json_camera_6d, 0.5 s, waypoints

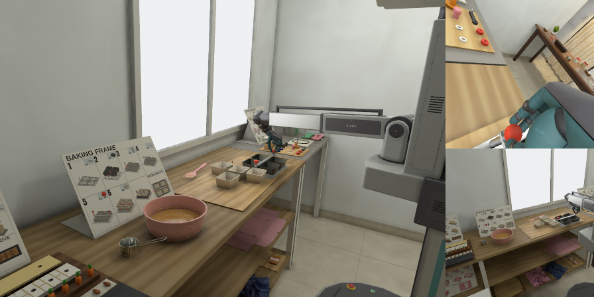R 322 7 1913, -5 97 25, 99 2 13, 16, tips 14 29 122, 24 60 122, 6 60 123, -8 28 64, -17 31 56. Base. Camera 570, 4 -97 -25
{"arm": {"position": [0.322, 0.007, 1.913], "rotation": [-0.117, -0.256, 0.960, 0.992, 0.017, 0.125], "gripper": 0.016, "thumb": [0.014, 0.029, 0.122], "index": [0.024, 0.060, 0.122], "middle": [0.006, 0.060, 0.123], "ring": [-0.008, 0.028, 0.064], "little": [-0.017, 0.031, 0.056]}, "base": [0.000, 0.000, 0.000]}

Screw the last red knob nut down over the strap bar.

{"arm": {"position": [0.321, 0.008, 1.912], "rotation": [-0.586, -0.232, 0.776, 0.809, -0.107, 0.578], "gripper": 0.019, "thumb": [0.014, 0.028, 0.122], "index": [0.024, 0.061, 0.122], "middle": [0.006, 0.061, 0.123], "ring": [-0.008, 0.028, 0.063], "little": [-0.016, 0.030, 0.058]}, "base": [0.000, -0.001, 0.000]}
